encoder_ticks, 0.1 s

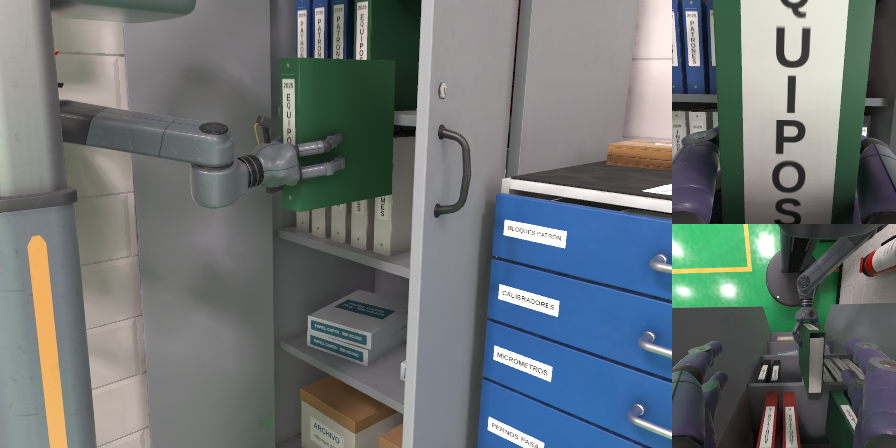R joints 2 141 32 124 -31 82 135, 356 -107 1458, 0 0 -100, 0 100 0, 151, tips 22 -87 176, 22 87 176, -22 87 176, -22 -87 176. L joints -27 16 -48 112 63 53 17, 468 8 1041, 99 1 16, 1 -100 0, 49, tips 22 35 176, 22 -33 176, -22 -33 175, -22 35 174. Torso joints 857. Camera -326 -885 1164, 66 71 -23, 74 -68 1
2065,3653,2418,3457,1692,2984,3581,151,22,-87,176,22,87,176,-22,87,176,-22,-87,176,1743,2234,1506,3325,2763,2652,2237,49,22,35,176,22,-33,176,-22,-33,175,-22,35,174,857

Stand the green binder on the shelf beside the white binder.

2069,3652,2418,3458,1693,2986,3582,151,22,-87,176,22,87,176,-22,87,176,-22,-87,176,1748,2237,1502,3324,2751,2661,2247,34,22,8,167,22,2,162,-22,2,162,-22,9,167,847
